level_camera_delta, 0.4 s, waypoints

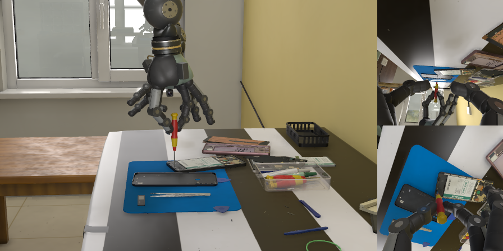R -29 252 1110, 9 100 3, 79 -9 60, 5, tips 0 -13 144, 23 78 145, 0 10 146, -23 78 145. L -36 266 1324, 4 70 -71, 100 0 6, 29, tips 0 25 129, 23 -102 129, 0 -22 131, -23 -103 129. Base. Camera 1051, 0 22 97, 100 0 0

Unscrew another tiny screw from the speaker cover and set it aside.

R500502500500497500495t500519491i500500499m500470482r500500500 L500500500500500500501t500501500i500500500m500500500r500501501
